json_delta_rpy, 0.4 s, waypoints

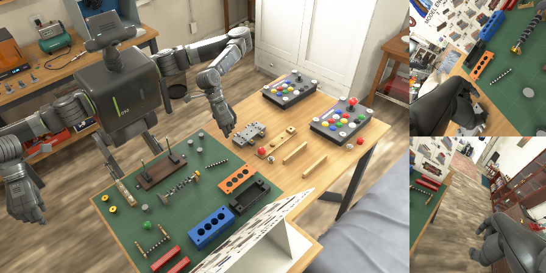R 370 -460 993, 0 0 -100, 95 -30 0, 19, tips 14 23 124, 15 71 126, 6 43 74, -10 41 66, -22 39 60. L 410 219 901, -9 16 -98, -96 25 13, 22, tips 15 -21 124, 15 -72 126, 6 -43 74, -10 -40 66, -22 -39 59. Base. Camera 1085 -321 1735, -59 39 -70, 63 77 -10

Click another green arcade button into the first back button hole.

{"right": {"position": {"x": 0.4, "y": -0.7, "z": -0.7}, "grip": 0.19, "thumb": {"thumb_x": 0.1, "thumb_y": 0.6, "thumb_z": 0.0}, "index": {"index_x": -0.2, "index_y": -0.7, "index_z": 0.8}, "middle": {"middle_x": 0.0, "middle_y": 0.0, "middle_z": 0.1}, "ring": {"ring_x": -0.1, "ring_y": -0.1, "ring_z": -0.5}, "little": {"little_x": 0.2, "little_y": 0.5, "little_z": -0.5}}, "left": {"position": {"x": 34.8, "y": -163.6, "z": -0.5}, "rotation": {"roll": 2.2, "pitch": -3.2, "yaw": -25.6}, "grip": 0.23, "thumb": {"thumb_x": 0.2, "thumb_y": 0.5, "thumb_z": 0.0}, "index": {"index_x": -0.6, "index_y": 0.8, "index_z": -0.1}, "middle": {"middle_x": -0.1, "middle_y": -0.2, "middle_z": -0.8}, "ring": {"ring_x": -0.1, "ring_y": 0.0, "ring_z": -0.7}, "little": {"little_x": 0.4, "little_y": -0.3, "little_z": -0.6}}, "base": {"forward": 0.0, "left": -0.1, "turn_left": 0.0}}
